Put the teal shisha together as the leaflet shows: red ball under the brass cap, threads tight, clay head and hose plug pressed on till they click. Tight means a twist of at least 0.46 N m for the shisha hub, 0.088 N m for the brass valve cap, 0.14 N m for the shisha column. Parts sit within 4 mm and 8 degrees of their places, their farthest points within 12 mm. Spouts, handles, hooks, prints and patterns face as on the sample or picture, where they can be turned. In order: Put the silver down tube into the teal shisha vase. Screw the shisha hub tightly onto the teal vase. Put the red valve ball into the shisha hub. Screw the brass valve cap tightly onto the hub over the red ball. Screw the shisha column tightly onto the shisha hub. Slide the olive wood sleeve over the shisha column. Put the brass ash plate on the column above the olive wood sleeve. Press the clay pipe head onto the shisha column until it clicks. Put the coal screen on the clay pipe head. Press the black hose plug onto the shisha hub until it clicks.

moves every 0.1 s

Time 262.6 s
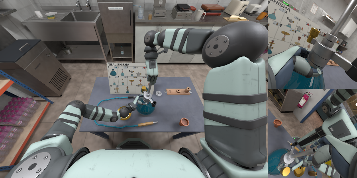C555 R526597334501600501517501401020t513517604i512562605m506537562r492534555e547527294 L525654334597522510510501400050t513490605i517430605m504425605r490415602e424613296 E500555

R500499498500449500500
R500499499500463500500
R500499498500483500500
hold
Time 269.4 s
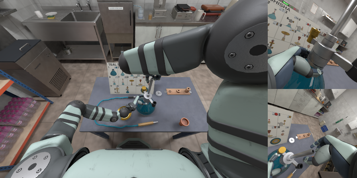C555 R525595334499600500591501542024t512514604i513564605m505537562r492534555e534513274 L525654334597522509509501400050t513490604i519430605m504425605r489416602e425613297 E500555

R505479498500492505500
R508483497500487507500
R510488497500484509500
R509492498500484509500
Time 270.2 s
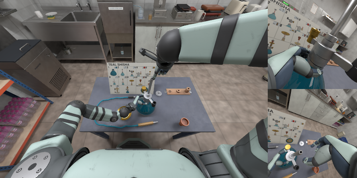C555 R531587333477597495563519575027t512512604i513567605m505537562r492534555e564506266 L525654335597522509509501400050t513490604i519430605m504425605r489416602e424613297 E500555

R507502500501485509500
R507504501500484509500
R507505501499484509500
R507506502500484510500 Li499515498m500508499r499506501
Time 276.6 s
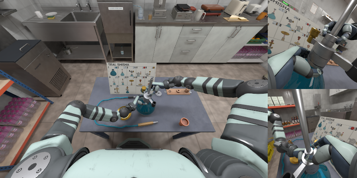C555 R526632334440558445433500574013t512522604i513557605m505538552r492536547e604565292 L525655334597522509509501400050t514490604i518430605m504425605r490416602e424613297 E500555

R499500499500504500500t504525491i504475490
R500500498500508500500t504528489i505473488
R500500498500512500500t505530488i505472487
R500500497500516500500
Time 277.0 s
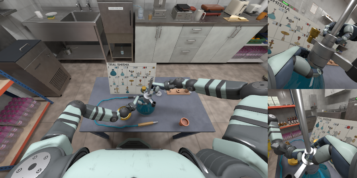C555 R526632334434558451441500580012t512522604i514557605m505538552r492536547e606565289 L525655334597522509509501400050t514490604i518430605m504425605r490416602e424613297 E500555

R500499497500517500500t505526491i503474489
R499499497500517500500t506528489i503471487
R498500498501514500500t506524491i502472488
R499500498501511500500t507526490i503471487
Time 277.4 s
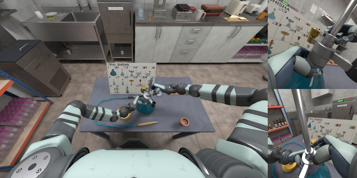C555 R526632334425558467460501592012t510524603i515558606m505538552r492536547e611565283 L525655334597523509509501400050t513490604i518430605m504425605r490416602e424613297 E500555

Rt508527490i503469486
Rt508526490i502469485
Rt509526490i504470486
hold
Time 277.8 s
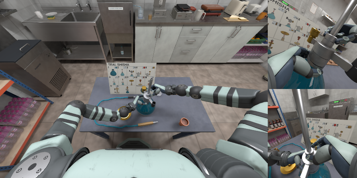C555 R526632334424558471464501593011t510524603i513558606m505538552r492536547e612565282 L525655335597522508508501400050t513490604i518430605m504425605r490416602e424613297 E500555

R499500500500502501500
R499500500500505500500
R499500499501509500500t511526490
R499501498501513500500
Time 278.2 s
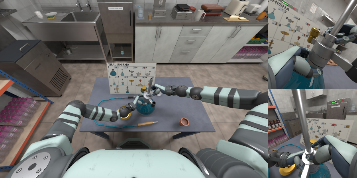C555 R526632334422557475470500595011t510524603i513558606m505538552r492536547e613566281 L525655334597522508508501400050t513490604i518430605m504425605r490416602e424613297 E500555

R499501498500517500500
R497501497500518500500
R496500497500517500500
R494500497500514500500
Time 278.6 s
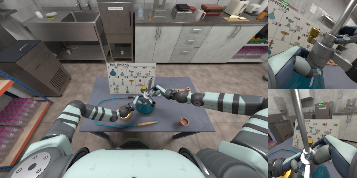C555 R527632334418557494494500600010t510524603i513556605m505538552r492536547e616567277 L524655335597523508508501400050t513490604i518430605m504425605r490416602e423613297 E500555

R494500497500510500500
R494500498500506501500
R494500498t511526489i505474488 Lt500473494i499515498r500505501
hold
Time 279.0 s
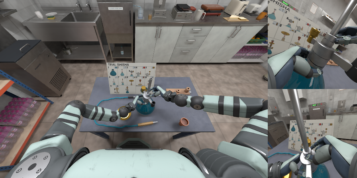C555 R527632334418557503504501600009t511525603i513555605m505538552r492536547e616568277 L524655335597523509509501400050t514490604i518430605m504425605r490416602e423613297 E500555

hold
Rt508519493i503479492 Lt500479497i500512499m500506500r499504501
Rt503507498i501493498 Lt500493500i500504500m500502500r500501500
Rt500499500i501500500 Lt500501500i500499500m500499500r500499500
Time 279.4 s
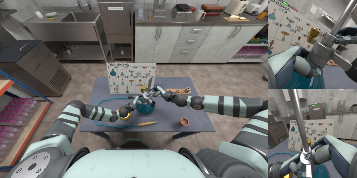C555 R527632334418557503504500600010t510524603i512556605m505538552r492536547e616568277 L524655335597523509509501400051t514490604i517430605m504425605r490415602e423613297 E500555

Ri500501500
Rt501499500 Li500499500m500499500r500499500
Ri500500499 Lt500501500r500499500
Rt502498500i500502500 Lt500503500i500497500m500497500r500497500
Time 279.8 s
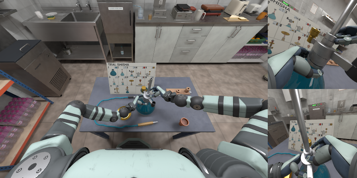C555 R527632334418557503504501600013t509522603i512558605m505538552r492536547e616568277 L524655335597523509509501400054t514492604i517428605m505423605r490413602e423613297 E500555

Rt503492501i500506500m500499503r500499502 Lt499508500i500493500m499493500r499496500
Rt504488502i501511501m500500505r500499504 L499499499500500500500t499513500i500491500m499490500
Ri501509500m500500505r500499504 Lt499512500i500490500m499490500
Rt501495500i500503500m500500505r500499505 Lt499510499i500491499
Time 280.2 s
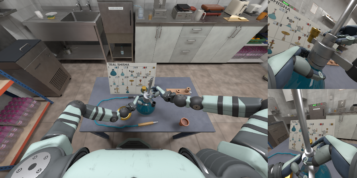C555 R526632334418557503504501600029t513512604i513568605m505537557r492535550e617568277 L525655334597523509509501400077t513504604i517417606m504413605r490409602e424613297 E500555

Rt500499500m500500504r500499504 Lt500505499
Rm500499504r500499503 Lt500502500
Rr500500502
Rt500501500
Lm500501500
hold
Lm500502500
hold
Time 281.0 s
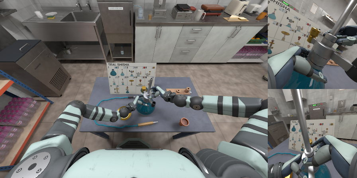C555 R526632334418557503503501600028t513511604i513568605m505536562r492534555e616568277 L525655334597523509509501400081t513509604i517412605m503412605r489409602e424613297 E500555

hold
hold
hold
R498499499
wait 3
R508493498 L489497498r500501500
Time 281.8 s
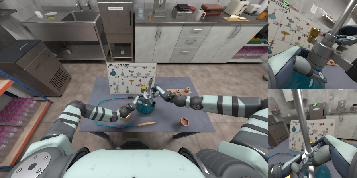C555 R526632334418557503503501600028t513511604i513568605m505536562r492534555e616568277 L525655334597523509509501400081t513509604i517412605m503412605r489409602e424613297 E500555

R519487498500500499500 L477494497r500502500
R529483499500502498500e517498467 L468491496r500502500e471489493
R536482501499505496500 L462490495e467487490
R541487505498509493500 L458491493500499501500e465485487
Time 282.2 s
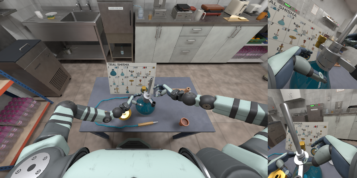C555 R538626334420559505507501600028t513511604i513568605m505536562r492534555e623568264 L512652333597523509509501400081t513509604i517412605m503412605r490412602e412608294 E500555

R543494509496513491500 L455492491500497502500
R541500510496515490500 L453492489499496504500
R537503510496515489500 L450494486499494506500
R533505509496515488500 L449496484499493506500
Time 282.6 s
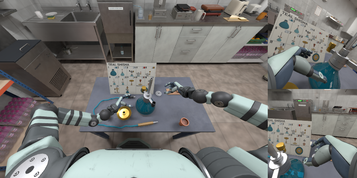C555 R557625339431571517528504596028t513511604i513568605m505536562r492534555e626568255 L491649329594529515516501401081t513509604i517412605m503412605r490412602e397601285 E500555

R530505508496515489500 L450499483498494506500
R526505507496515489500 L451501482498494506500
R524506507495515489500 L452502481498493507500
R522506506495515489500 L452504481498493507500
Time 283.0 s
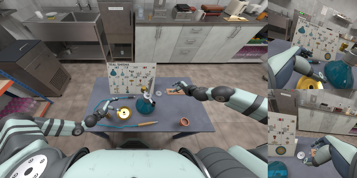C555 R570628343449582525550504587028t513511604i513568605m505536562r492534555e624563259 L470650322589539524526500403081t513509604i517412605m503412605r490412602e383593271 E500555

R521505506496515489500 L452506480498493507500
R520505505496514489500 L453508478498493508500
R517505504497512491500 L456510477497493509500
R511503503498508495500 L461517476496491510500
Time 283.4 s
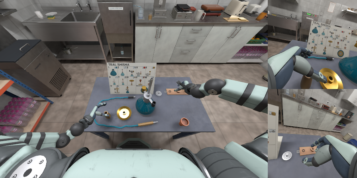C555 R579631346467590529567500574028t513511604i513568605m505536562r492534555e619555269 L449654313580551531536500407081t513509604i517412605m503412605r490412602e376586253 E500555

R504501500499503498500 L469523478496490511500
L482525484496492510500e502510502
L493522491497494508500
L498514495498496505500
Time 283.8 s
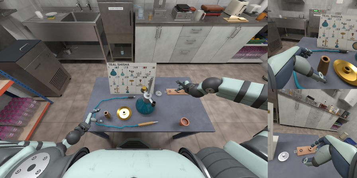C555 R580631346470591529569499572028t513511604i513568605m505536562r492534555e617554271 L439664306568563537547501412081t513509604i517412604m503412605r490412602e376589252 E500555

R500499500
hold
hold
hold
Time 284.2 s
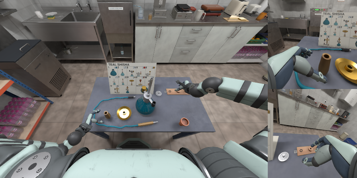C555 R580631346470591529569499573028t513511604i513568605m505536562r492534555e617554271 L439665305567564538549501413081t513509604i517412604m503412605r490412602e377590253 E500555

hold
L501499500
R501500499
hold
hold
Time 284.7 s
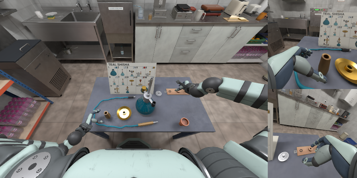C555 R580631346470591529569500572028t513511604i513568605m505536562r492534555e617554271 L440665306567564538549501413081t513509604i517412604m503412605r490412602e377590254 E500555

hold
Lm500501500
Li499500500m500513500r500507501
Lt500501500i497499500m500539487r500527497
Li496499500m501545470r501550477
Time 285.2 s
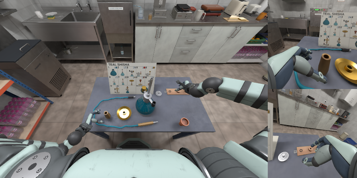C555 R580631346470591529569500573028t513511604i513568605m505536562r492534555e618554271 L440665306567564538549501413071t513510604i515411604m503441599r490432601e377590254 E500555

Lt500501500m502533461r502544457
Lm502514471r501524462
Lm501504486
Lr501501494
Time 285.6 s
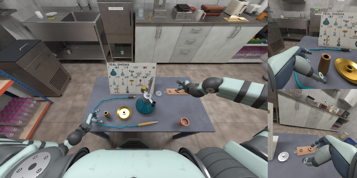C555 R580631346470591529569500573028t513511604i513568605m505536562r492534555e618554271 L440665306567564538549501413060t513510603i513411604m505463563r491467560e377590254 E500555

Lr500500495
L504503501t500497501i499508502
L510509504t500494501i499509501
L514513506t500492501i500508501
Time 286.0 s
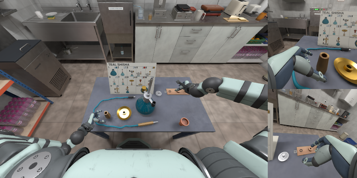C555 R580631346470591529569499573028t513511604i513568605m505536562r492534555e618554271 L442668307567564538549501413052t513506604i512420605m505464563r491467555e378593257 E500555

L515514506i500505500
L513512506t500495500i500503500
L511510505t500496500
L508506503t500494501i500506501m500500499
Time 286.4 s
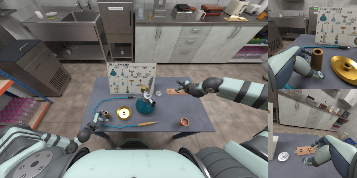C555 R580631346470591529569500573028t513511604i513568605m505536562r492534555e617554270 L448673310567564538549501413043t513499605i513423605m505464563r491467555e383600264 E500555

Lt500499500i500501500
L501500499t500497500i500503500
L500500499500500499500t500490500i500510500m500500498r500499498
Lt500501500i500498500m500500501r501500500
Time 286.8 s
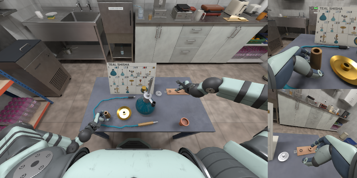C555 R580631346470591529569500573028t513511604i513568605m505536562r492534555e618554271 L448673310567564538549501413033t513493605i513431606m505464561r491466554e384601265 E500555

R500499499 Lm500500501
Lt500502499i500500499r500500501
Li500502499
Lt500497500i500503500
Lt500495500i500504500
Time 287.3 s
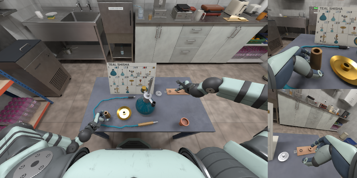C555 R580631346470591529569500573028t513511604i513568605m505536562r492534555e618554270 L448673310567564538549501413035t513494605i513429605m505464562r491466555e384601265 E500555

Lt500495500i500505500
Li500505500
Lt500496500i500505500
Lt500496500i500505500
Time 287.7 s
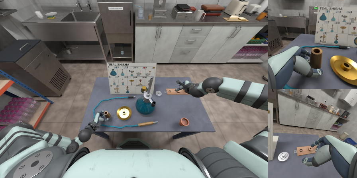C555 R580631346470591529569500573028t513511604i513568605m505536562r492534555e618554270 L448673310567564538549501413027t513489604i513435605m505464562r491466555e384601265 E500555

Lt500496500i500505500
Lt500496500i500499500
Lt499500500i500501500
Lt500493499i501509498m500500499r500500499
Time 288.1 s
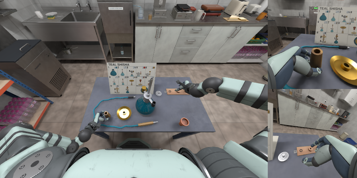C555 R580631346470591529569500573028t513511604i513568605m505536562r492534555e618554270 L448673310567564538549501413024t513487605i513436605m505464562r491466555e384601265 E500555

Lt501486497i502518496m500500497r500500497
Lt501480496i502520495
L500494499m500500497r500500498
L500484499t501480496i502520495m500500497r500500498
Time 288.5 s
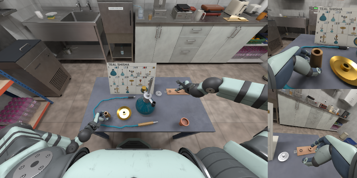C555 R580631346470591529569500573028t513511604i513568605m505536562r492534555e618554270 L448672310567564538549501413021t513485604i512439605m505464559r491466552e383600264 E500555

L501474502i503520495r500500498
L503468505500501500500m500500497r500500498
L509467514500503500500
L517468526501504500500t502479495m500500497r500499498
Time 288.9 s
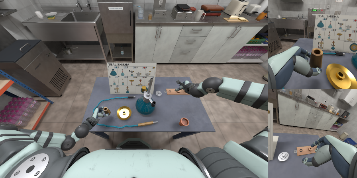C555 R580631346470591529569499573028t513511604i513568605m505536562r492534555e618554271 L451658315568564536546501411021t512486604i513440605m506463556r492466550e379592262 E500555

L522469534501505500500
L524469534500506500500
L525468532500506500500m500499499r500499498
L526466530500506500500e506479519
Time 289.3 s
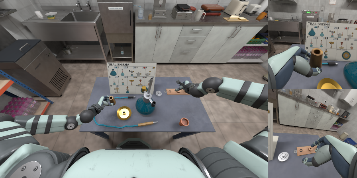C555 R580631346470591529569500573028t513511604i513568605m505536562r492534555e618554270 L462645330571563531539501408021t513485604i513439605m506463554r491465548e380583268 E500555

Re501504500 L525464526499505500500
L524462522499505500500
L524459519500506500500
L523457514500506500500
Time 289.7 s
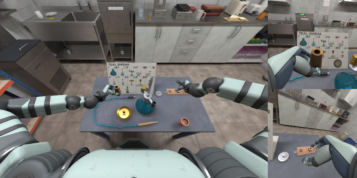C555 R580631346470591529569500573028t513511604i513568605m505536562r492534555e618555270 L473627340573563525531501405022t513485604i513439605m505463553r491464547e384572276 E500555

L523456509499505500500
L523455504499505501500
L524454499500505501500
L525455496500504500500
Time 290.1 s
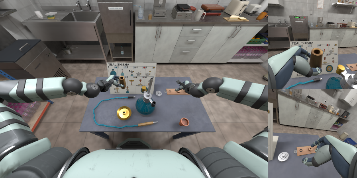C555 R580631346470591529569500573028t513511604i513568605m505536562r492534555e618555270 L483607341575564519524501403022t513485604i513439605m505463553r491464547e391556282 E500555

L527456494500504500500e521467508
L529458492500504500500
L532461491500504500500
L536463491500504500500
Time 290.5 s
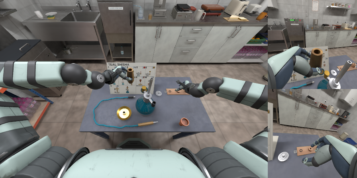C555 R580631346470591529569500572028t513511604i513568605m505536562r492534555e618555270 L497589338576564515518501402022t513485604i513439605m505463553r491464547e401540285 E500555

L539467492500504500500
L542470493500503500500
L543473493500503499500
L542475493500503499500e536483506
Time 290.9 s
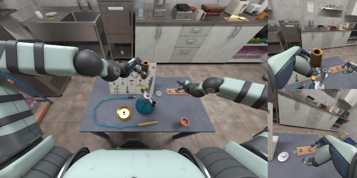C555 R580631346470591529569500572028t513511604i513568605m505536562r492534555e617555270 L516577335577563510513501401022t513485604i513439605m505463553r491464547e417528287 E500555

L533483494500502500500e530490506
L521496496500502500500e521497507
L510504497
L502503499
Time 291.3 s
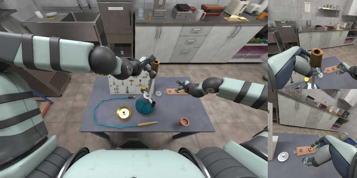C555 R580632346470591529569500573028t513511604i513568605m505536562r492534555e617555270 L524575333577564508511500401022t513485604i513439605m505463553r491464547e427525289 E500555

L499500499
hold
hold
hold
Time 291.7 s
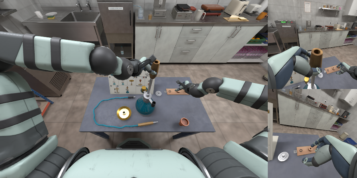C555 R580632346470591529569500573028t513511604i513568605m505536562r492534555e617555270 L525575334577563509511500401022t513485604i513439605m505463553r491464547e427525290 E500555

hold
L497500498
hold
Lt503480495m500500499r500499500
hold
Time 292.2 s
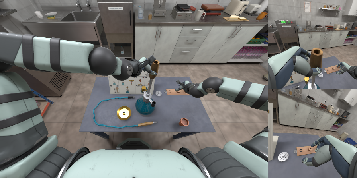C555 R580631346470591529569500573028t513511604i513568605m505536562r492534555e618555270 L524576333577563509511500401022t513485604i513439605m505462553r491464547e427525289 E500555

hold
L499504501499500500500
L499509503498500499500
L499511502
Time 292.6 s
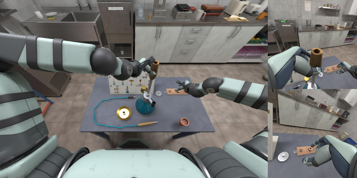C555 R580631346470591529569500573028t513511604i513568605m505536562r492534555e617555270 L524578334577563508511499401022t514485604i513439605m506463552r491463547e427526291 E500555

L498510500
L499511498
L499514498
L499521498
